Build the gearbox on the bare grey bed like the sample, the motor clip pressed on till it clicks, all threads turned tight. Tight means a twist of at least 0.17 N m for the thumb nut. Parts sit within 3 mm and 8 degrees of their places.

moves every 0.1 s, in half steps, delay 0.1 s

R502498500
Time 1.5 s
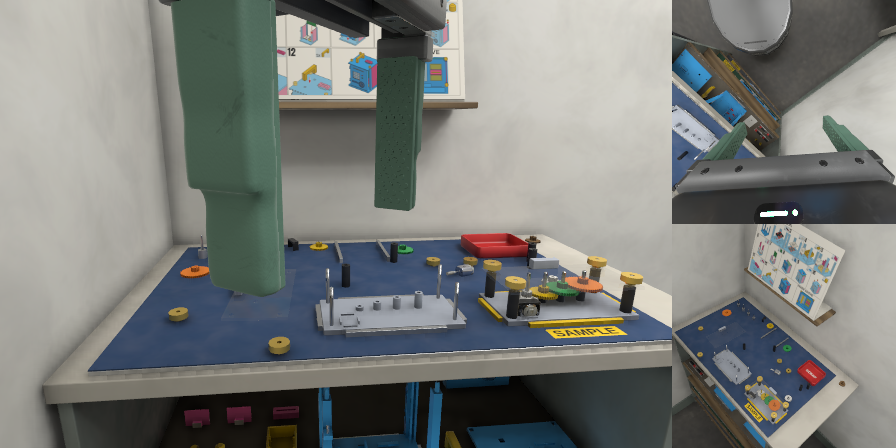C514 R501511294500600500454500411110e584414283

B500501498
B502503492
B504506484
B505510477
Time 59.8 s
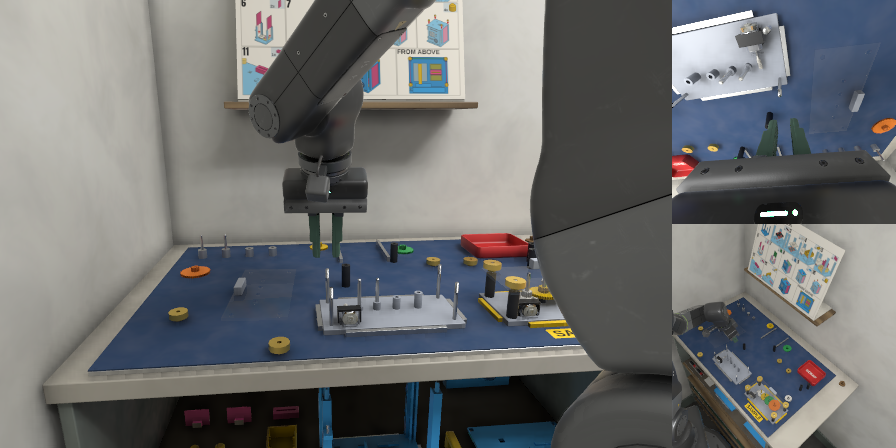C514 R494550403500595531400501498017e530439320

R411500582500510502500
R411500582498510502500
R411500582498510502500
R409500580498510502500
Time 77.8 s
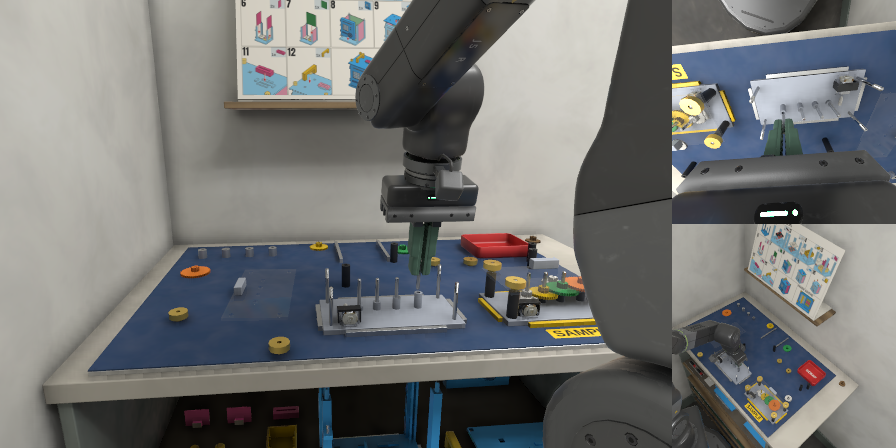C514 R529551387498598518400500491004e545436306

R502510500
R502506500
hold
hold
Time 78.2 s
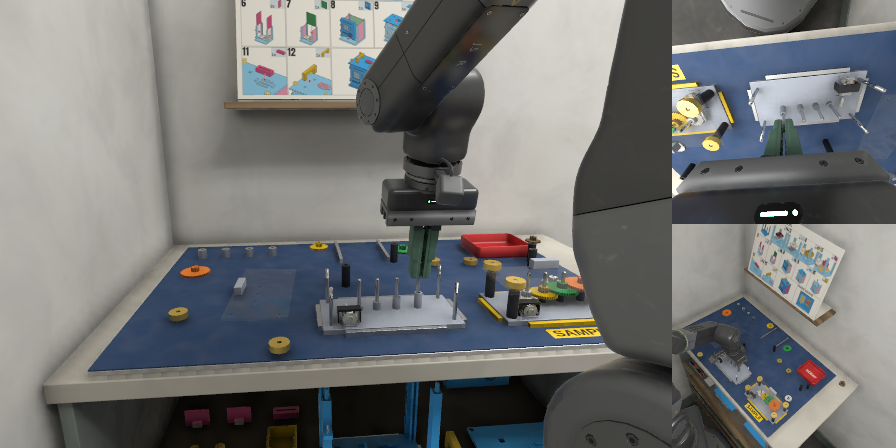C514 R529552386498598518400499491004e545436307

R500498500
R500492500
hold
R502498502
R502506502
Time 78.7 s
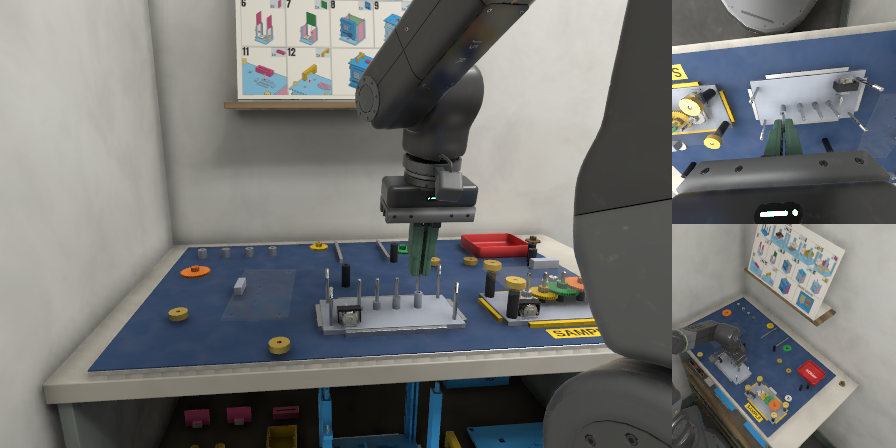C514 R529551386498598518400500491004e545436306

R500512500
hold
hold
R500498498
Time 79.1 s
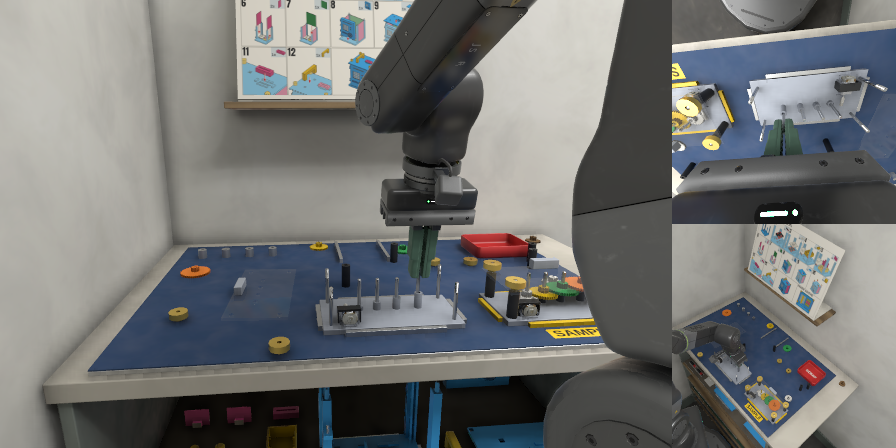C514 R529552387498598519400500491004e545436307

R500492498
R502492498
R503498496
R501506496
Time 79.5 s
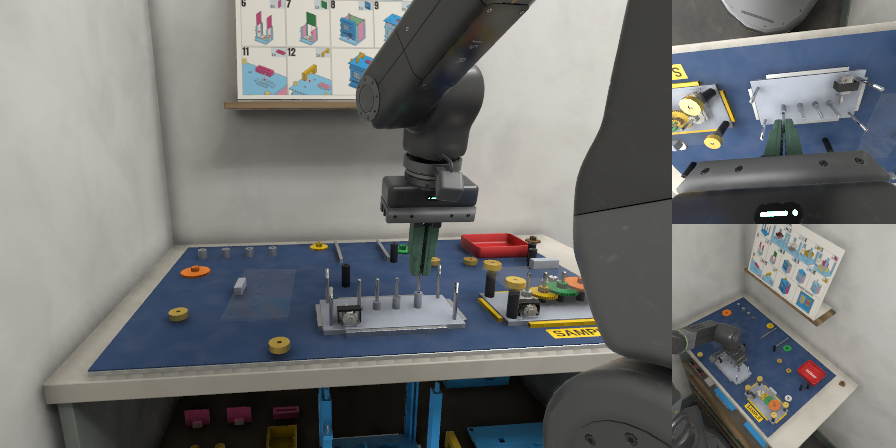C514 R529551386498598518400500491004e545436306

R500512498
hold
hold
hold
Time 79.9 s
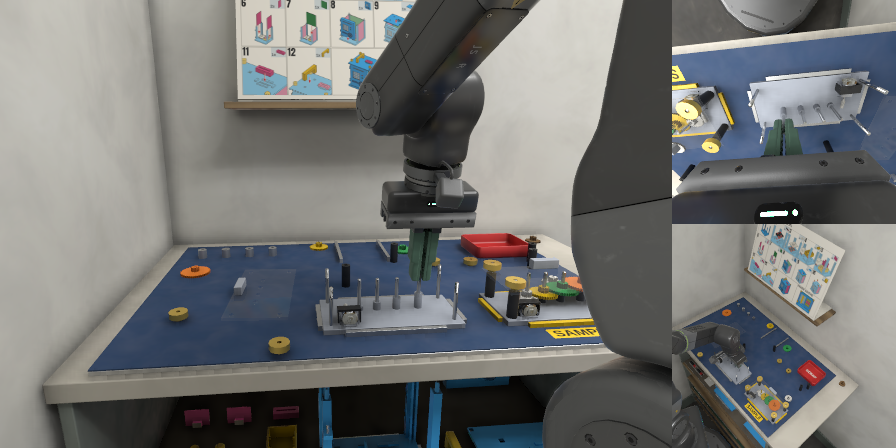C514 R529553386498598518400500491004e545436307

R500510500
R500520500
R500522500
R500516500
R500510500
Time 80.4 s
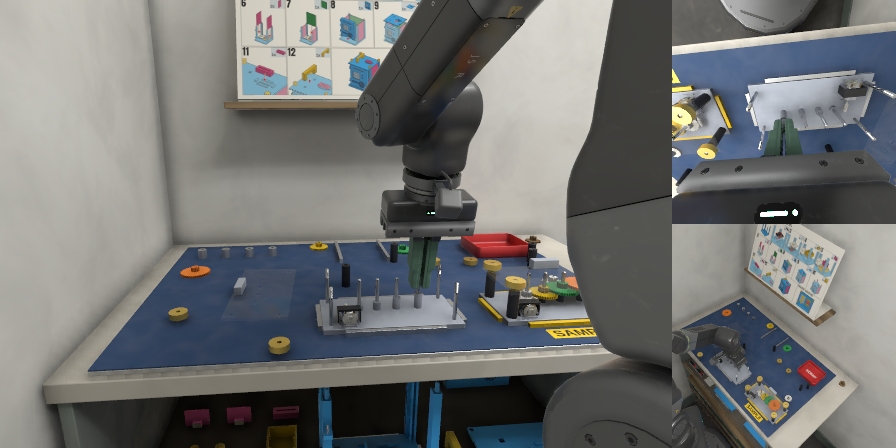C514 R529556386498598518400500491004e544436309

hold
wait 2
R500500500500500500510
hold
hold
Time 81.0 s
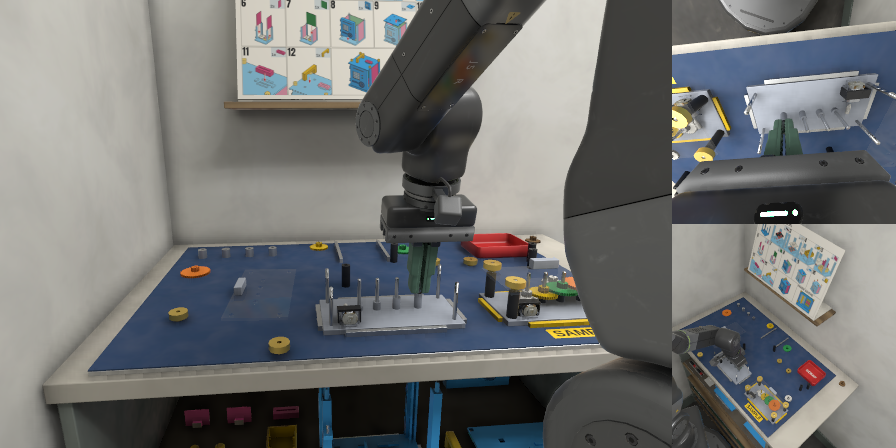C514 R529558386498598518400500491004e543436311

hold
R500486500
R502464498
R518450505498500500500
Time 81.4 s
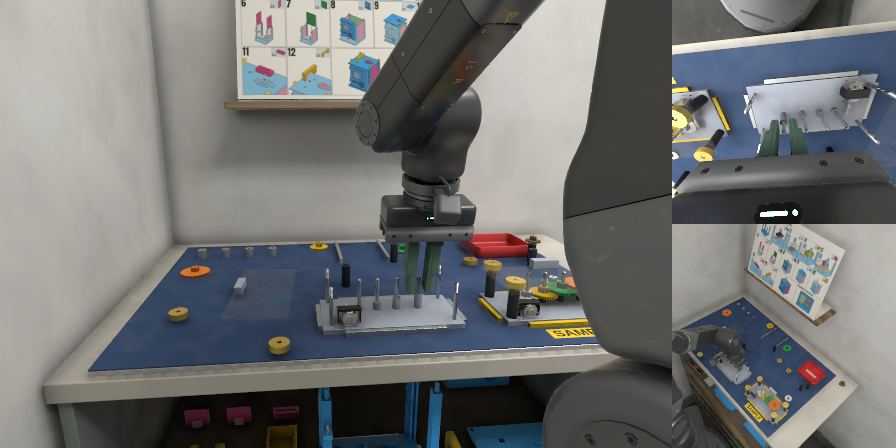C514 R529557386498598518400500491014e543436310

R544450519496500499500
R574466533494500499510
R597484541492500499500
R611498545490500499500
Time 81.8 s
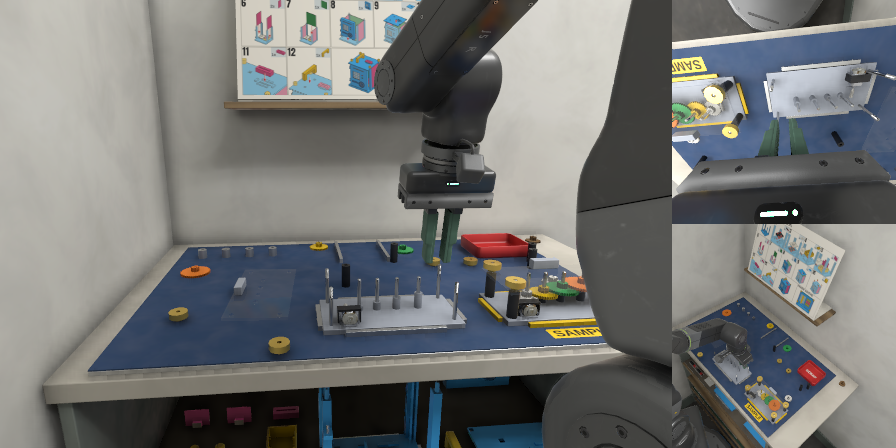C514 R537547390498599516400500491014e546436306

R614502547490500499500
R614504547490500499500
R614504547490500499500
R612506547492500497500
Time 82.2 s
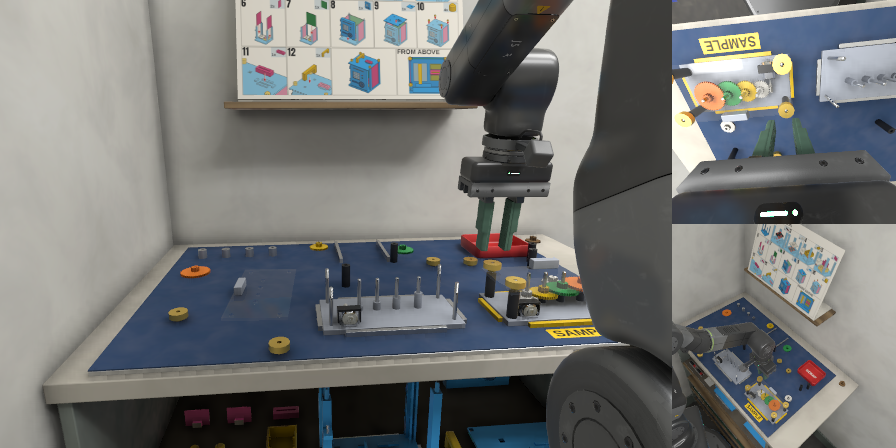C514 R561547400498600508400499490024e549437319

R609510544492500497500
R591524538492500497500
R567546528494500497500
R538554516
